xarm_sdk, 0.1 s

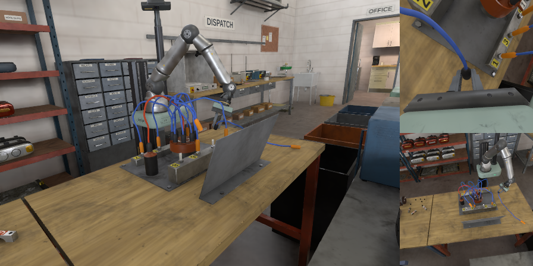R 456 87 104, -8 -45 -89, -75 -56 35, 21. Base. Camera 1258 -888 444, -66 69 -29, 73 68 -5
arm.set_servo_cartesian([455.8, 87.2, 104.2, 158.4, -17.0, -47.0])
arm.set_gripper_position(163)
base.move(0.0, 0.0, 0.0)

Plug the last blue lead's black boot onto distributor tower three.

arm.set_servo_cartesian([464.1, 50.7, 110.2, 159.7, -24.4, -52.4])
arm.set_gripper_position(1)
